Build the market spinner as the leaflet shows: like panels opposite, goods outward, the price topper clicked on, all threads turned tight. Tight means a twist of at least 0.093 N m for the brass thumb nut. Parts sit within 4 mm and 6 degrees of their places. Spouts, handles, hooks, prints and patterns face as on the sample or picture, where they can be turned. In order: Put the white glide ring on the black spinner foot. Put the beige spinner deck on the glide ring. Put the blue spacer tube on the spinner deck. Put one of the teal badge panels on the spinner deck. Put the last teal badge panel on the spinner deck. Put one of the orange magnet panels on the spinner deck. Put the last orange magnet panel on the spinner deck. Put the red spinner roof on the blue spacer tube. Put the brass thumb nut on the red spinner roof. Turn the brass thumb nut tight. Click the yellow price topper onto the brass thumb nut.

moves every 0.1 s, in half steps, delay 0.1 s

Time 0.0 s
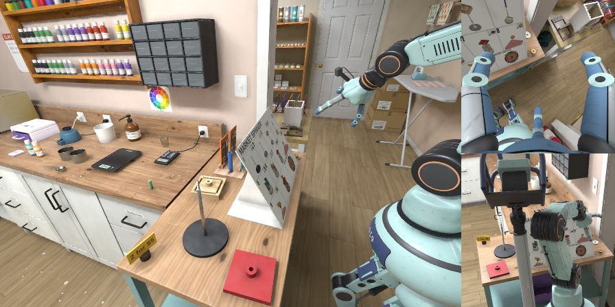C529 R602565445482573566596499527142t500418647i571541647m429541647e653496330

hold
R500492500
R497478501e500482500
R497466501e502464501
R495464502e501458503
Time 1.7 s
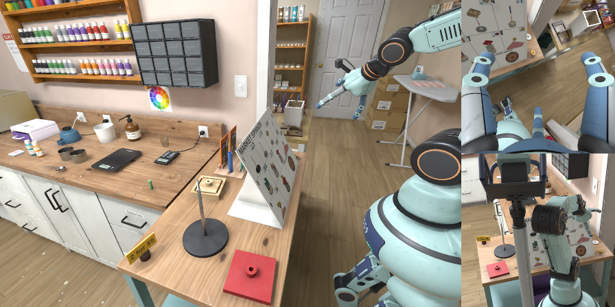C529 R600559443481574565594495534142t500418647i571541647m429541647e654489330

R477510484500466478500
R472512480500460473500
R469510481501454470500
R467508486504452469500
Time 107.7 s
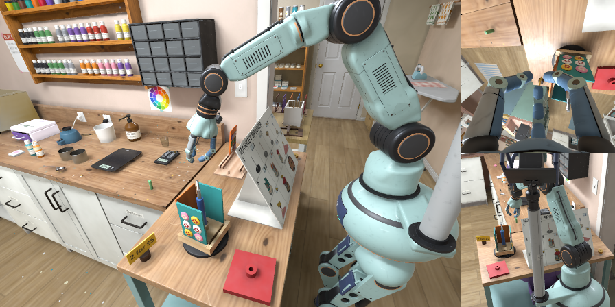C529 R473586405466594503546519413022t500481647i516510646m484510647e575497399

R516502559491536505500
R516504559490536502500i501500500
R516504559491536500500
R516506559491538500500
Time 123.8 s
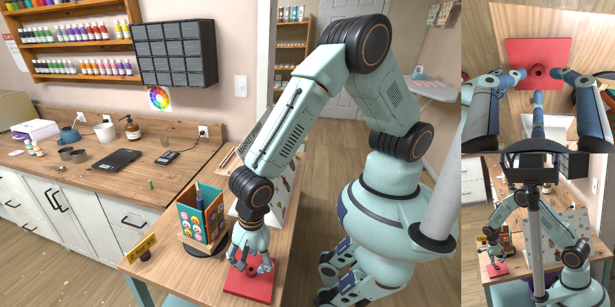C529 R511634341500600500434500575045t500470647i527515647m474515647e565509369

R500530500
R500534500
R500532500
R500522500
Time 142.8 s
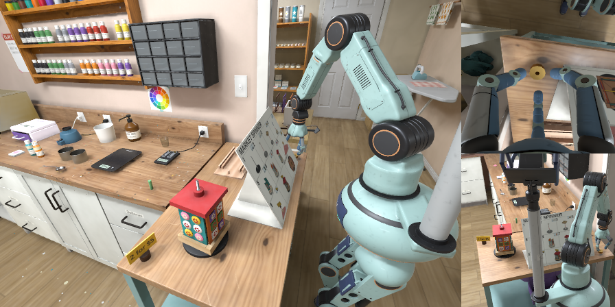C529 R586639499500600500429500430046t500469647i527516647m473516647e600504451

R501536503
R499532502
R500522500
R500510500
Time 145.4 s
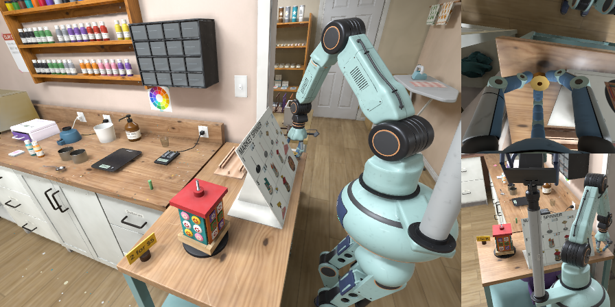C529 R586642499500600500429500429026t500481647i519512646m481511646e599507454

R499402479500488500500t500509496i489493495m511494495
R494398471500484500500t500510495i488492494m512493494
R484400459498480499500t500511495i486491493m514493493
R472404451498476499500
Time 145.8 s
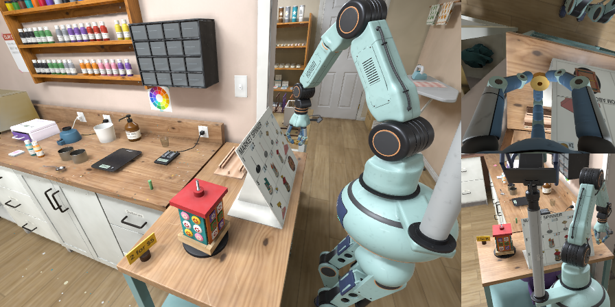C529 R585621494500600501437500423026t500481646i519512646m481511646e604495440

R461412443500472500500
R453422440498470499500
R448430437498470499500
R441432434497468501500
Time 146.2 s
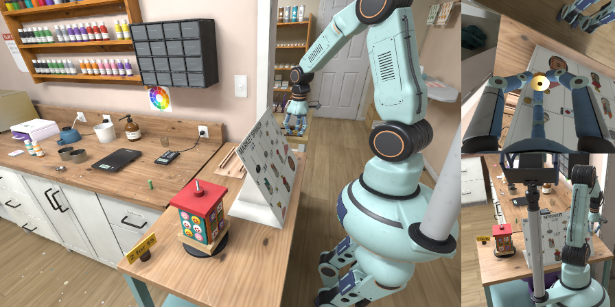C529 R576602482500600501454501411026t500481646i519511646m482511646e607487422

R437438432497468501500
R434440430499466502500
R432444429499466502500
R432450429498468499500
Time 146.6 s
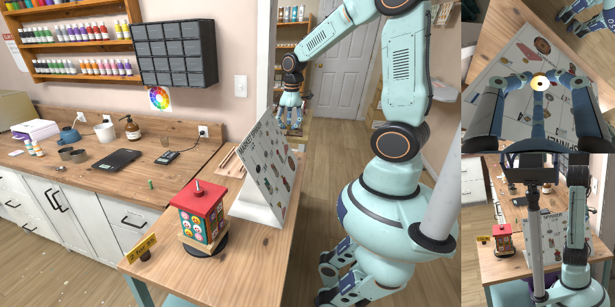C529 R563589467500600501477501403026t500481646i519511646m482511646e611483409

R427452430498468499500
R426454429497466501500i486492493m513492494
R426458429497466501500
R424460428499466502500
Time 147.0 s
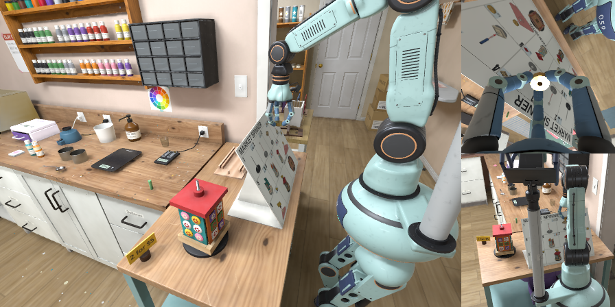C529 R548578451501600501501501400026t500481646i519511646m482511646e612482403

R421464424499466502500
R423468425497466501500
R421474424497466501500
R418480425497466501500
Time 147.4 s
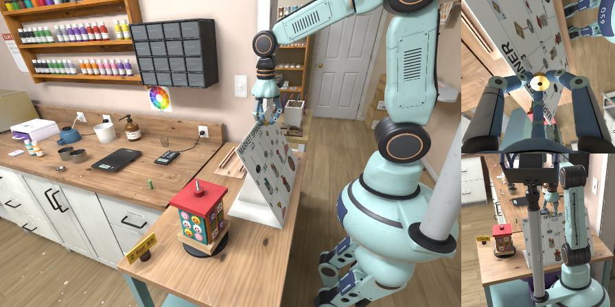C529 R531570435500600501527501404026t500481646i519511646m481511646e609482402

R418488425497466501500
R418494425499464502500
R417500423499464502500
R420506422499464502500
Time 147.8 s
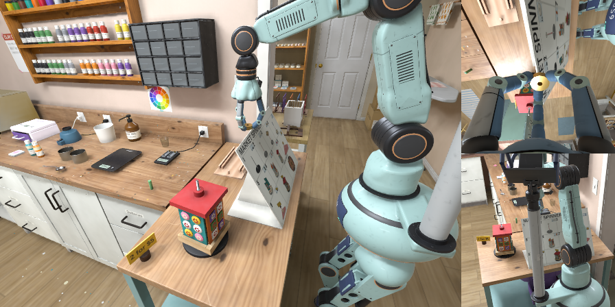C529 R514568419500600501551500414026t500481646i519511646m481511646e598485402

R420514422499466502500
R425520422498466499500
R426528418497464501500
R429534417499466502500
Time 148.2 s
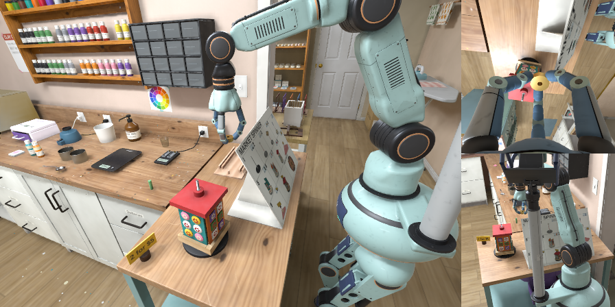C529 R497571402501600500572500430026t500481646i519511646m481511646e584491399

R434538420499468502500
R438542421499468502500
R443540428499470502500
R453536437499474502500
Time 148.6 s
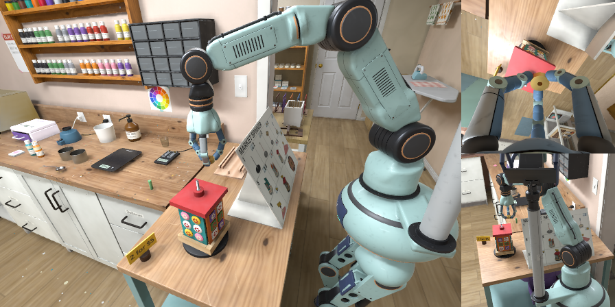C529 R483580384500600501587500450026t500481646i519511646m481511646e570500392

R468524456499482502500
R480516473499488502500
R490506489
R496502498
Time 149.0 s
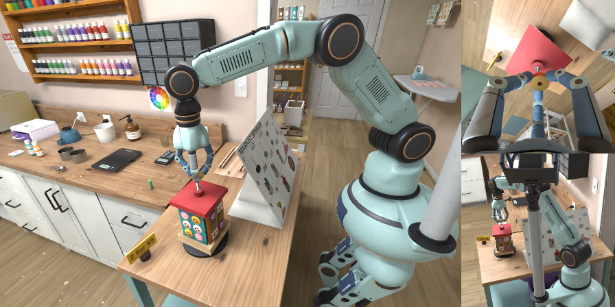C529 R476584376500600500592500461026t500481646i519511646m481511646e562507388

hold
hold
hold
R497502501
R496504503
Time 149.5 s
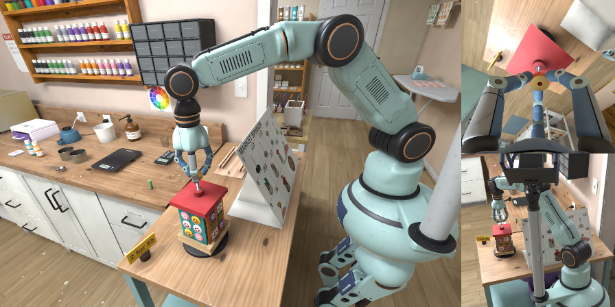C529 R476585376499600500592501461026t500481646i519511646m481511646e562507388

R496508503
R497510501
R500512500
R500510500
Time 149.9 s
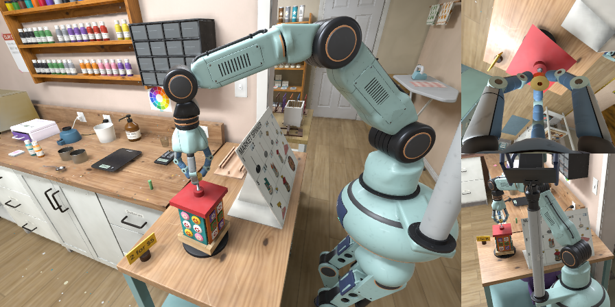C529 R475586376500600500592501461026t500481646i519511646m481511646e561508388

R500510500
R500510500
R500510500
R500510500
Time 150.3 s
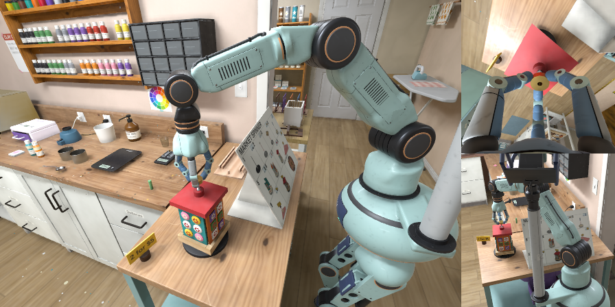C529 R476589376500600500592501461026t500481646i519511646m481511646e560508388

R500510500
R500510500
R500510500
R500510500
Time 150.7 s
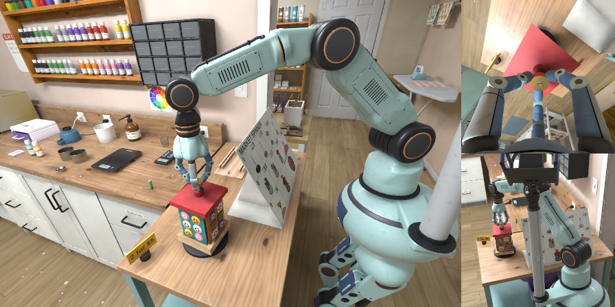C529 R475591376500600500592501461026t500481646i519511646m481511646e560509388

R500510500
R502510501
R500508500
R500506500
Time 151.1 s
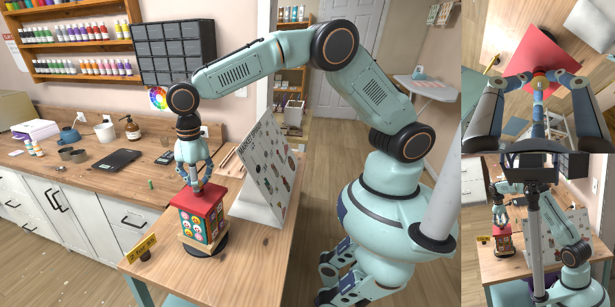C529 R476593376500600500592500461026t500481646i519511646m481511646e560509387

R500502500
hold
R500500500
hold
hold
Rt500510496i485493493
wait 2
R500500500500544500500
R502500501500588500500
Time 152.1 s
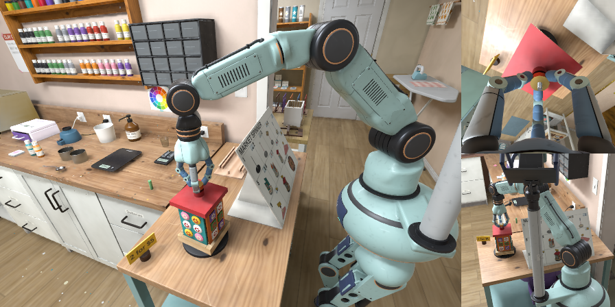C529 R476594376500600500592501461026t500481646i519512646m481511646e560509388

R502500501500606500500
R502500501498604499500
R503500499498604499500
R503500499500606500500
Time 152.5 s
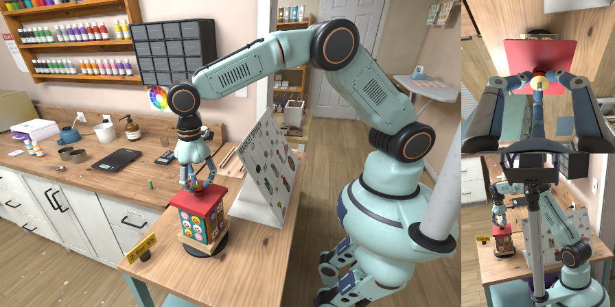C529 R476594377500600500545500411026t500481647i519511646m481511646e560509388

R501500498501606498500
R501500498501608498500
R501500498500606500500
R502500496500608500500
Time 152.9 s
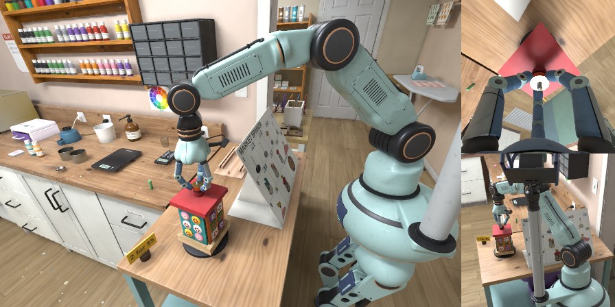C529 R476594377500600500468500405026t500481647i519511646m481511646e560509388

R500500496500606500500
R499502497500604500500
R499502497500606500500
R497500496500606500500i487493494m514493493
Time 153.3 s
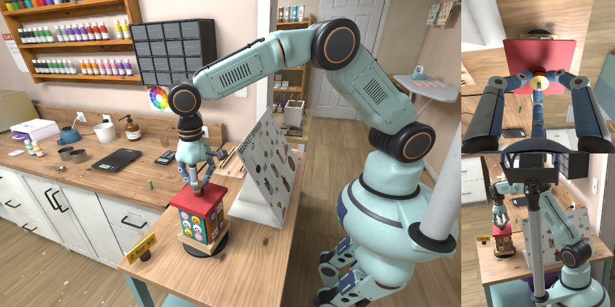C529 R477594376500600500410500456026t500481647i519511646m481510646e560509387

R497500496500608500500
R496502498499606502500
R496502498499606502500
R496500498500604500500
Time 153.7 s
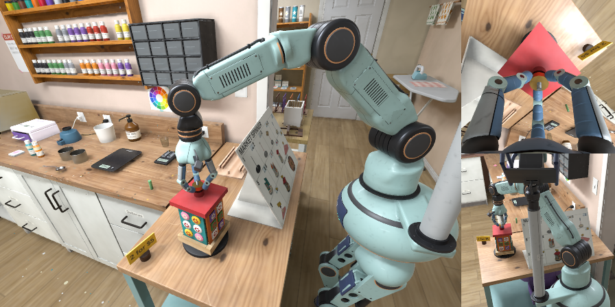C529 R477594376500600500406500533026t500481647i519511646m481510646e560509387

R496500500500606500500
R497502501500606500500
R497502501500604500500
R496500503500604500500
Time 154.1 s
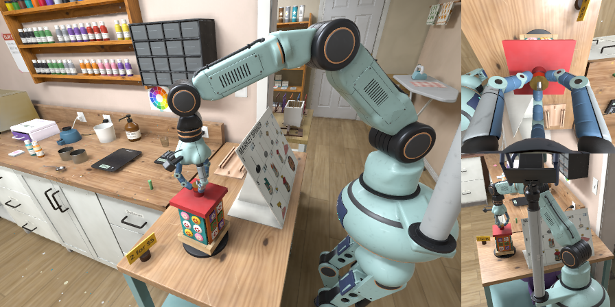C529 R477594375500600500457500590026t500481647i519511646m481510646e560509387

R498500504500604500500
R499502502502606501500
R499502502502604501500
R501502503500606500500t500509497i490495496m510494496
